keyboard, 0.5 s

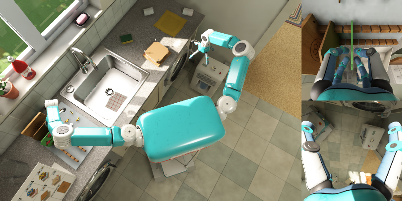R 348 1317 867, 0 100 0, 93 0 36, 126, tips 0 -93 110, 91 0 111, 0 92 111, -92 0 111. L -667 1293 307, -28 87 -41, 93 36 12, 21, tips 0 17 123, 17 0 123, 0 -17 123, -17 0 123. Base. Camera 1438, -2 93 35, 100 3 0

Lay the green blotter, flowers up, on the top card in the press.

L> s1 x21 thumb 0 -9 0 index -8 0 0 middle 0 8 0 ring 9 0 0
